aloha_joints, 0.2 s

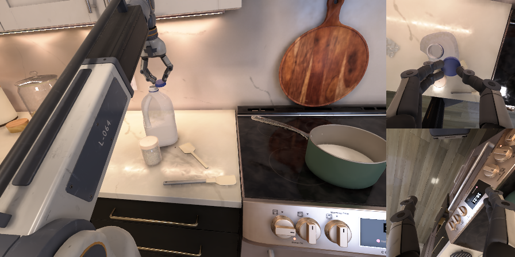R joints -14 102 227 0 -102 -76, 663 -13 161, 0 0 -100, 0 100 0, 126, tips 0 -75 146, 12 74 147, -12 74 147. L joints 64 115 198 -1 -101 93, 320 728 290, 9 22 -97, 92 -39 -1, 22, tips 0 19 144, 12 -20 146, -12 -20 145. Torso joints 678. Camera 213 7 483, 25 82 -51, 94 -34 -8
[1.114, 2.006, 0.198, -0.019, -1.766, 1.623, 0.18, 0.000, 0.019, 0.144, 0.012, -0.020, 0.146, -0.012, -0.020, 0.145, -0.250, 1.786, 0.227, 0.000, -1.787, -1.321, 1.00, 0.000, -0.075, 0.146, 0.012, 0.074, 0.147, -0.012, 0.074, 0.147, 0.678]

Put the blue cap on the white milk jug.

[1.125, 2.001, 0.201, -0.016, -1.761, 1.613, 0.06, 0.000, 0.002, 0.137, 0.012, -0.005, 0.141, -0.012, -0.007, 0.141, -0.250, 1.786, 0.227, 0.000, -1.787, -1.321, 1.00, 0.000, -0.075, 0.146, 0.012, 0.074, 0.147, -0.012, 0.074, 0.147, 0.678]
